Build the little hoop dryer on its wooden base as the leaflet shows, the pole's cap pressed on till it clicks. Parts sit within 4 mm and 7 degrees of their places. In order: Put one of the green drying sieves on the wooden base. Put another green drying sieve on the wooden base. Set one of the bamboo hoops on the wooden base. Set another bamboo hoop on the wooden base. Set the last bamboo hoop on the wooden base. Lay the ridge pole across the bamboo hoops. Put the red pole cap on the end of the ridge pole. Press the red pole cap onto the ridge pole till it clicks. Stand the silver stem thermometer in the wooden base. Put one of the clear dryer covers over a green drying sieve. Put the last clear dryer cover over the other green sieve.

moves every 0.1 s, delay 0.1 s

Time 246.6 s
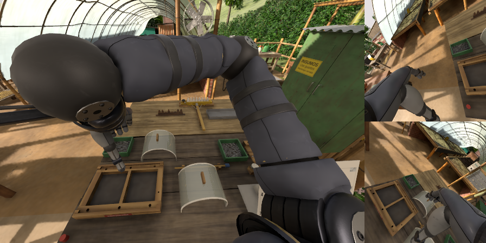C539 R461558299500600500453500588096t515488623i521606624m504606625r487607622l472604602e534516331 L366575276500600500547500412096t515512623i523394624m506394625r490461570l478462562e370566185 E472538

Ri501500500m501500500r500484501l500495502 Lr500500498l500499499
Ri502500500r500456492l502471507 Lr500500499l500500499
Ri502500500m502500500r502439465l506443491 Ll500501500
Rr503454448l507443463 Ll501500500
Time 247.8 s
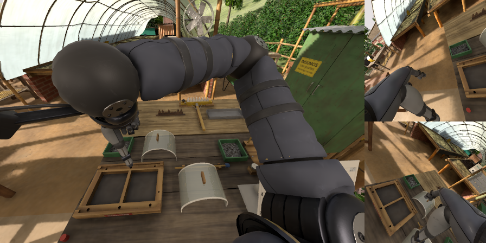C539 R465560303500600500448500585096t515491624i523601625m506604625r490540566l479539559e540516332 L367579281500600502545502411096t515510624i523400626m506396625r490460566l479461560e370569188 E472538

R533515537500487500500t500507501i501495500m500488500e561532512 L513530540504505501500t500494500i501499499m500505500r499500500l499500500
R534516538500487500500t500507500i500493500m500488500 L513532541504505501500t500497500i500503499m500507500r500500501
R534515537500487500500t500511500i500489500m500488500 L512532541504505502500m500504500r500500501
R534515535500487500500t500510500i500489500m500494500 L512532540505505502500t500498500i500505500m500505500l501500500
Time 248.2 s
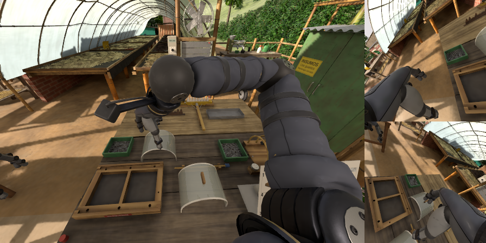C539 R479567319500600500433500574076t515500625i524592625m506590625r490540566l479539559e564528336 L372592298499600507538507408085t515502625i524403626m506402625r490460566l478461560e370579198 E472538

R534515536500487500500t500510500i500489500m500490500 L512532539505506501500i500504500m500504500
R534515537500486500500t500510500i500494500m500493500 L512532540504506501500t500495500i500507500m500506500
R533515537500486500500t500510500i500490500m500488500 L512532541505505501500t500491500i500504500
R533516537501487500500t500510500m500493500 L512532541505505501500t500491500i500506500m501507500
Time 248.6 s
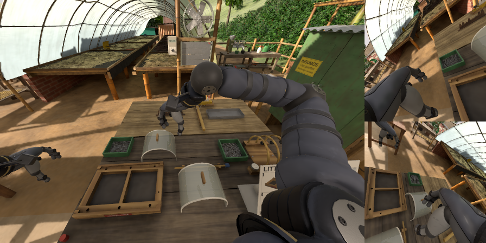C539 R494573335500600499419500559051t515514625i524579625m506580625r490540566l479539559e589543330 L377606316498599513530513405074t515498625i523410626m506408626r490460566l479461559e374590211 E472538

R532519535501487500500t500509500m500495500e534514476 L511532540505505502500t500492500
R531522533500486500500t500503500i500495500m500495500 L511532539505505502500t500497500i500506500m500507500
R529524531500487500500i500499500m500498500 L511533539504506501500m500505500
R526526529501488500500t500507498i500495499m500496499r500500499 L511533540504506501500t500496500i500506500m500507500
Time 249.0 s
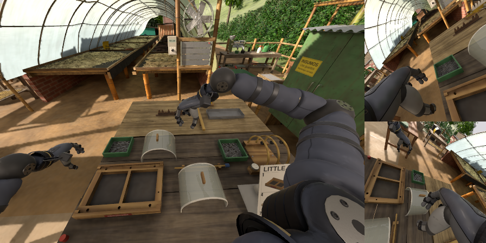C539 R508582350500600499409500542034t515522625i524571626m506571625r490540566l479539559e604550320 L383620334497598520522520404059t515490625i523416626m506416626r490460566l479461559e380599223 E472538

R520522523501490500500t500502500i500499500m500498500r499500500 L511532541505505501500t499491500
R514516516500493500500t500505499i500497499m500498499 L511532541505505501500t500491500i500506500m500507500
R508509508500496500500t500499500i500501500m501500500 L511531541505505502500t500491500i500505500m500506500
L510531540505505502500i500507500m500506500
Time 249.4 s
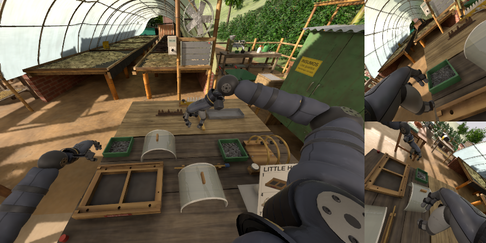C539 R516591359499600499404500530027t515526624i524568625m506569625r490540566l479539559e608554316 L388635352498597526513526404044t515481625i523422626m506424626r490460566l479461559e389604235 E472538

Rm500501501r501500500 L510531538505505501500t500495500i500506500m500506500
L509529536504505501500t500495500i500506500m500506500
L506526525503503501500t500498499m500502499
R500500500 L502521512t500490498i500505499m500505499r500500498l500500499
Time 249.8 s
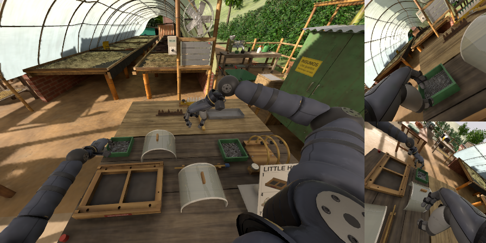C539 R516591359499600500404500529030t515525624i524569625m506570626r490540566l479539559e609554316 L393648369498595531505531405029t515475625i523430626m506431626r490460566l479461559e399604250 E472538

L499513502t500499500i500502500m500502500r500500499l500500501
L498504499t500497500i500502500m500501500l500500501
Lt500503500r500500501
hold
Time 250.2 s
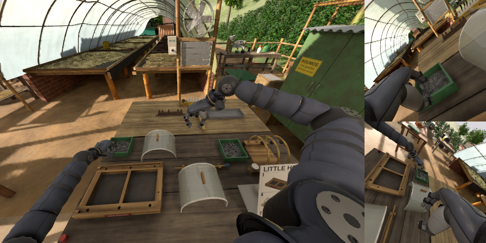C539 R516591359499600500404500529030t515525624i524569625m506570626r490540566l479539559e609554316 L393653371498595532505532406023t515471624i523433625m506433625r490460565l479461560e402605254 E472538

L500500501
L500506502
L499513503l500500499
L498518503
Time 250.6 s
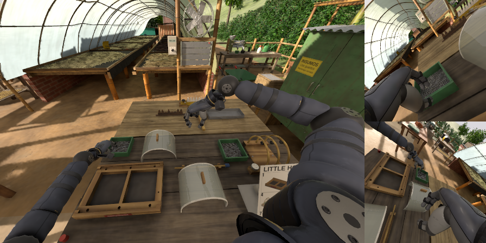C539 R516591359499600500404500529030t515525624i524569625m506570626r490540566l479539559e608554316 L393655371498595532505532406025t515473624i523434625m506433625r490460566l479461560e403605254 E472538

L499518503t500499500i500502500m500502500
L499517501t500496500i500505500m500504500
L500515500i500505500m500504500
L500510499t500497500i500505500m500504500
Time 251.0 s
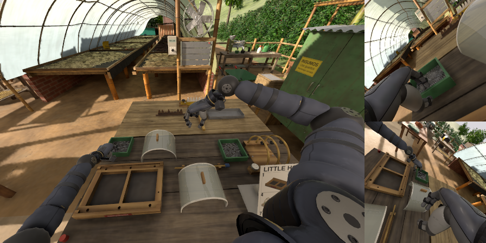C539 R516591359500600500404500529030t515525624i524569625m506570626r490540566l479539559e608554316 L393662372498595533505533406020t515471624i523437626m506436625r490460566l479461559e406604258 E472538

Lt500497501i500500499m500499501
Lt500497500i500499499m500498500
Lt500496500i500498500
Lt499495500i500498501
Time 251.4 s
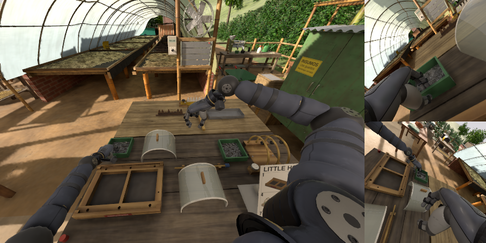C539 R516591359500600500404500529030t515525624i524569625m506570626r490540566l479539559e609554316 L393664372498595532505533406016t516467624i524437625m506436625r490460566l479461559e408605258 E472538

hold
Lt500496500
Lt500495500
hold
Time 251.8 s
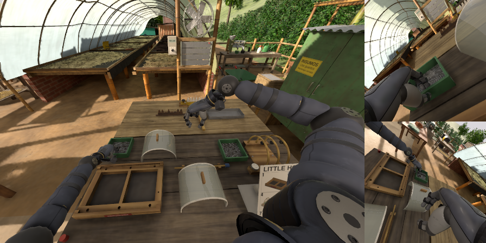C539 R516591359499600500404500529030t515525624i524569625m506570626r490540566l479539559e608554316 L393664372498595532505532406012t515462625i524436626m507435625r490460566l479461559e408605259 E472538

Lt500499499i500502499
Lt501492497i500507499m500505499r500500499
Lt502484493i499510497m499509497r500500497l501500497
L500499500t503477490i498513496m499512496
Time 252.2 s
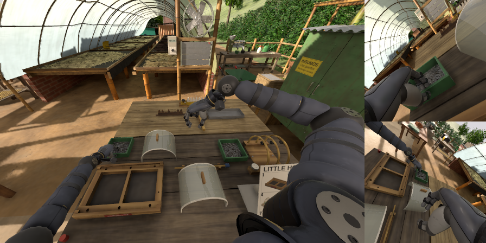C539 R516591359499600500404500529030t515525624i524569625m506570626r490540566l479539559e608554316 L393664372498595532505532406005t515458624i524438625m506437625r490460566l479461559e408605258 E472538

L500491500r500500497
L500479499r500500497l501500498
L501469495t502480491i498512496r500500497l501500498
L502462488501500500500m500510495r500500497l500500498e478501478
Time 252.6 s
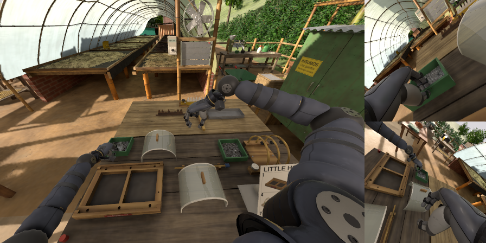C539 R516591359499600500404500529030t515525624i524569625m506570626r490540566l479539559e608554316 L393658371498595532505532405003t515456623i524439625m506438625r490460562l479461556e406604257 E472538

L504460479i498513495r500500497l500500498
L506462471
L508474462501500500500r500499498l500499498
L510486454
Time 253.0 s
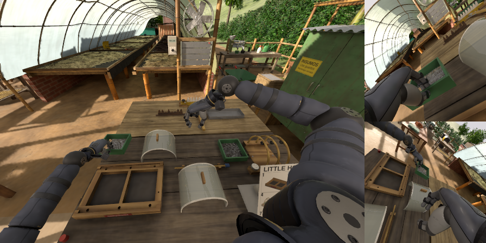C539 R516591359499600500404500529030t515525624i524569625m506570626r490540566l479539559e609554316 L395642362498594533505533406003t515456623i524439625m507438625r490460559l479461553e396606245 E472538

L512496448
L512500446501500499500t503480491i498512496m499511495r499499499l500499499
L512502446
L512502446
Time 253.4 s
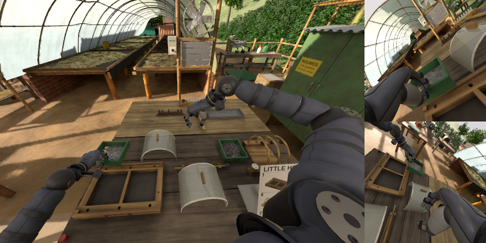C539 R516591359499600500404500529030t515525624i524569625m506570626r490540566l479539559e609554316 L400640339498594535506535406003t515457623i524439625m507438625r490459557l478459552e391611224 E472538

L513503445r500499499l500499499
L512503445501500500500
L511502447
L511503451
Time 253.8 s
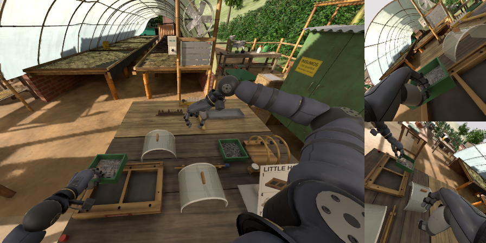C539 R516591359499600500404500529030t515525624i524569625m506570626r490540566l479539559e609554316 L405641315497593536506536407003t515457623i524439625m506438625r490458556l478458551e389612200 E472538

L508508465
L504514483
L501512495
L500506500
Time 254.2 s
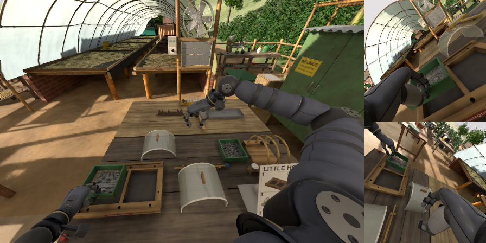C539 R516591359499600500404500529030t515525624i524569625m506570626r490540566l479539559e608554316 L407645303498593536506536407003t515457623i524439625m506438625r490458556l478458551e390609186 E472538

hold
hold
hold
L500507497503499499500
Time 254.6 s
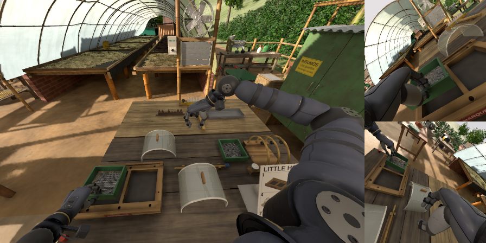C539 R516591359499600500404500529030t515525624i524569625m506570626r490540566l479539559e609554316 L407646303498594535506535407003t515457623i524439625m506438625r490458556l478458551e390609185 E472538

L500515496505499499500
R500500500 L500519494506498498500
L500517495506498498500
L500514496
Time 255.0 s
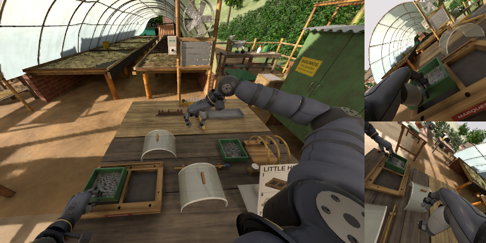C539 R516591359499600500404500529030t515525624i524569625m506570626r490540566l479539559e609554316 L407652302499591542509542409003t515457623i524439625m506438625r490458556l478458551e394612181 E472538

L500510499
L500510500
L500511501t504481491i498513495r500499500
L499513500499499500500
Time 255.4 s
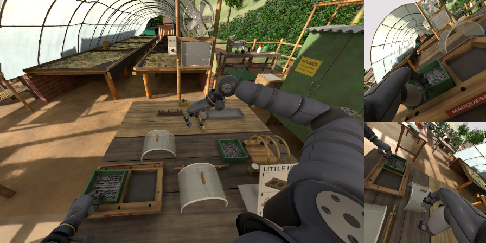C539 R516591359499600500404500529030t515525624i524569625m506570626r490540566l479539559e608554316 L407657301499590543509543410003t514456623i524439625m506438625r490458556l478458551e398614180 E472538

L499513500
L500511499499500500500
Lt504485494i497515495m499513494
hold
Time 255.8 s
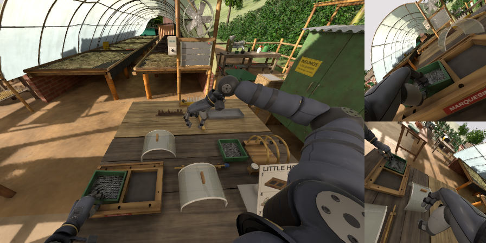C539 R516591359499600500404499529030t515525624i524569625m506570626r490540566l479539559e608554317 L407659302498590543509543410002t515453622i524437626m507436625r490457556l478458551e399616181 E472538

Lt504487495i497517494
L499506500
L499497499
L499487499e489491501
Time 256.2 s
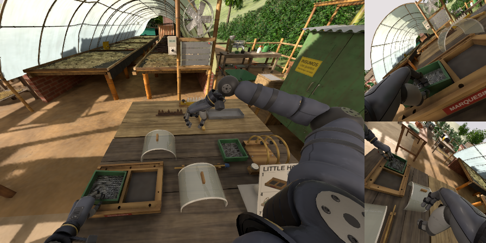C539 R516591359499600500404500529030t515525624i524569625m506570626r490540566l479539559e608554316 L407659302499590543509543410003t515454622i523437626m506436625r490457556l478458551e399616181 E472538

L499475501e486488501
L500469500t504483492i498514494e487488501
L501471499e490490501
L501477500
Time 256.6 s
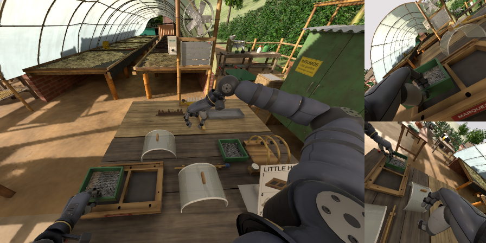C539 R516591359500600500404500529030t515525624i524569625m506570626r490540566l479539559e609554316 L407649301499591542509542410003t515456623i523439625m506438625r490457556l478458551e395612180 E472538

L500487500
L500495500
hold
hold
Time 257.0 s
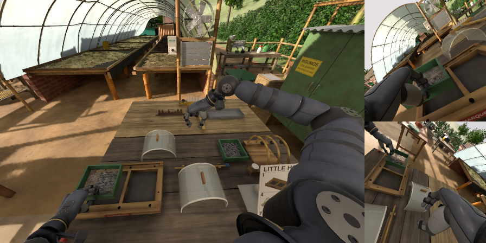C539 R516591359499600500404500529030t515525624i524569625m506570626r490540566l479539559e609554316 L407644301499591542510542410003t515456623i523439625m506438625r490457556l478458551e392609180 E472538

L502495502500497499500
L504488504500492499500
L505482506500488499500
L506478508500485499500
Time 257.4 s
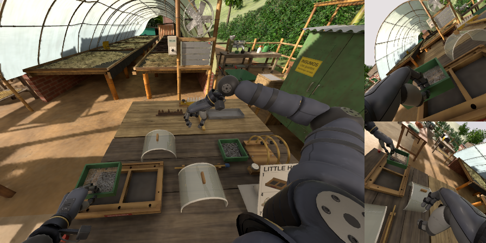C539 R516591359500600500404500529030t515525624i524569625m506570626r490540566l479539559e609554316 L408641302497591541517541411003t515456623i523439625m506438625r490457556l478458551e395612182 E472538

L507475509500483499500
L507473509500482499500
L507473509500482499500
L507474509499482498500
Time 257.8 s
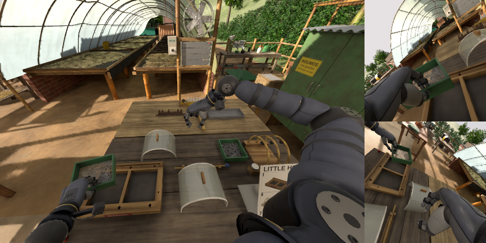C539 R516591359500600500404500529030t515525624i524569625m506570626r490540566l479539559e608554316 L411630306488591539540541418003t515456623i523439625m506438625r490457556l478458551e406624192 E472538

L507474509499482498500
L507474509500482499500t503483493
L508476509500482499500
L509479511499482499500e520501549
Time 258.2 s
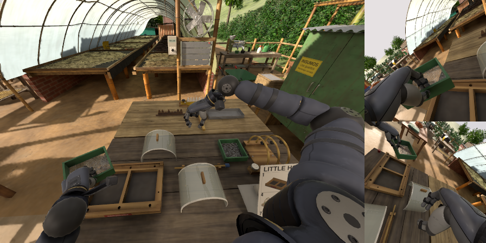C539 R516591359500600500404500529030t515525624i524569625m506570626r490540566l479539559e608554316 L413618310481592535562539432003t515456623i523439625m506438625r490457556l478458551e417631211 E472538

L511488514499483498500
L513498517500483498500
L511510515501482499500
L509519512501482499500
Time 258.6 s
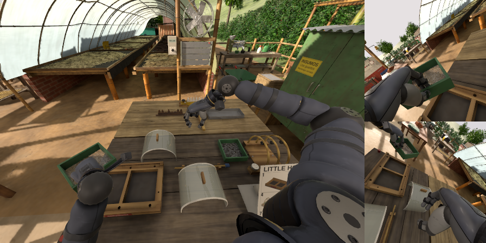C539 R516591359500600500404500529030t515525624i524569625m506570626r490540566l479539559e608554316 L418615316476593528579536451003t515457623i523439625m506439625r490457556l478458551e427631230 E472538

L508524509501482499500
L507526509501483499500e519500510
L506526509501483499500e511497512
L506525509501483499500e507494515
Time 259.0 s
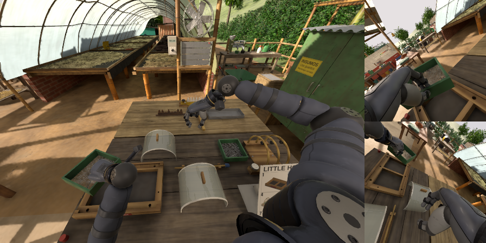C539 R516591359500600500404500529030t515525624i524569625m506570626r490540566l479539559e608554316 L421626320470593522590535474003t515457623i523439625m506439625r490457556l478458551e437632236 E472538

L507526509501482499500e506493517
L507525509501482499500e506492518
L506524508501484498500e505492518
L505522507501486498500e504492517
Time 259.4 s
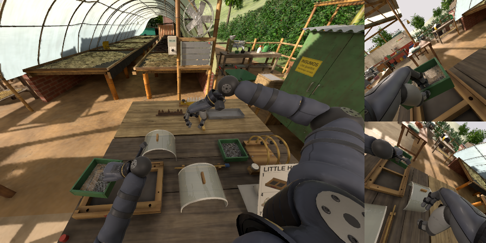C539 R516591359500600500404500529030t515525624i524569625m506570626r490540566l479539559e608554316 L424637324467593515594534500003t515457623i523439625m506439625r490457556l478458551e441629243 E472538

L503521504501491499500e499494511
L501518501501496500500e495497504
L500510499500499500500e495499501
L500503499
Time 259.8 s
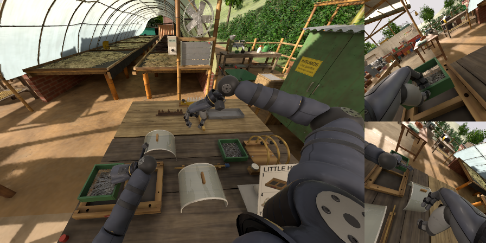C539 R516591359499600500404500529030t515525624i524569625m506570626r490540566l479539559e608554316 L425646325466593512594532512003t515457623i523439625m506439625r490457556l478458551e440626247 E472538

L500500500
hold
hold
hold
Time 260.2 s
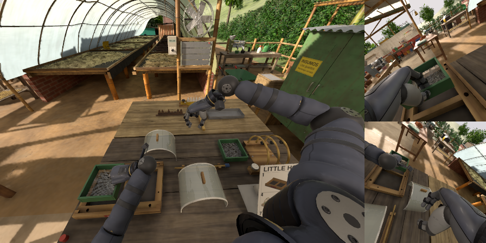C539 R516591359499600500404500529030t515525624i524569625m506570626r490540566l479539559e608554316 L425646325467594512594532511003t515457623i523439625m506439625r490457556l478458551e440626248 E472538

L500509499500501499500e496500498
L500518499500501498500e490500497
L499519499500501498500e488500497
L499515499501501499500e488499498
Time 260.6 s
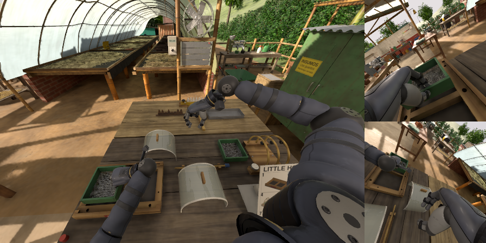C539 R516591359499600500404500529030t515525624i524569625m506570626r490540566l479539559e608554316 L425651325469594512595530510003t515457623i523439625m506439625r490457556l478458551e438626247 E472538

L500513500501501499500e491499499
L500513500e495499500
L500514499500500499500e499500499
L500515499
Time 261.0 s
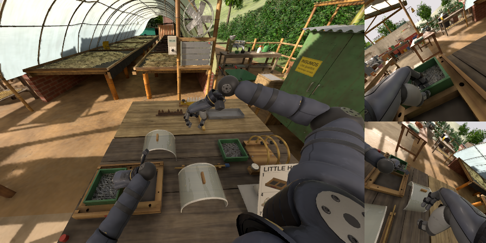C539 R516591359499600500404500529030t515525624i524569625m506570626r490540566l479539559e608554316 L425658325470594514595529510003t515457623i523439625m506439625r490457556l478458551e434626246 E472538

L500510500
hold
Lt503484494
hold
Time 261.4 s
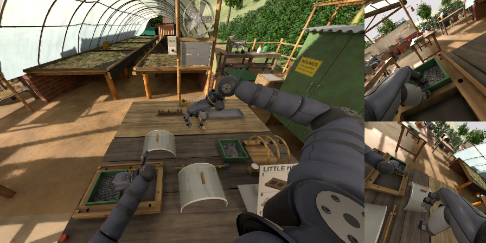C539 R516591359499600500404500529030t515525624i524569625m506570626r490540566l479539559e608554316 L425661325471595514595528510003t515456623i523439625m506439625r490457556l478458551e435627246 E472538

L500500500
hold
hold
hold
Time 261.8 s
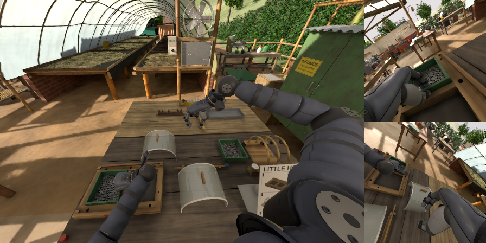C539 R516591359499600500404500529030t515525624i524569625m506570626r490540566l479539559e608554316 L425661325471595514595528510003t515456623i523439625m506439625r490457556l478458551e435627246 E472538

L500500500
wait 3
Lt502485493i499513495
L500501500t501493497i499506498m500505497
L500502500t500501500i499500500m500499500
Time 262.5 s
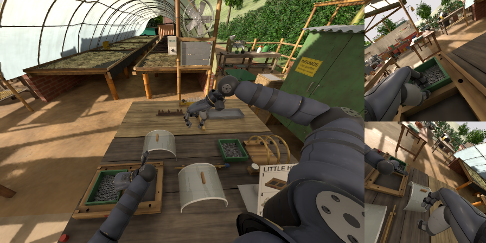C539 R516591359499600500404500529030t515525624i524569625m506570626r490540566l479539559e608554316 L425661325471595514596528510003t515457623i524439625m506439625r490457556l478458551e435627246 E472538

Lt500502500i499498500m500498500
Lt500503501i500498500m500498500
Lt500505501i500497500m500497500
Lt500513502i500496500m500496500r500501502l500501502
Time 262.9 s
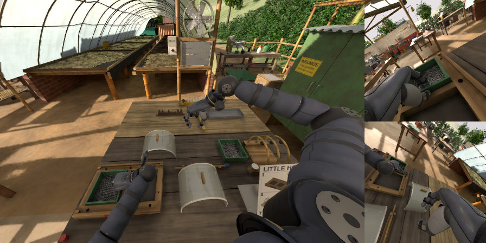C539 R516591359499600500404500529030t515525624i524569625m506570626r490540566l479539559e608554316 L425661325471595514595528510007t515457623i523435626m506435625r490457556l478458551e435627246 E472538

Lt500516502r500503504l500501503
Lt500518502i501500500m500501500r500502506l501502506
Lt500518502i501503500m500503500r500501504l500501504
Lt500518502i501504500m500504500l500500503
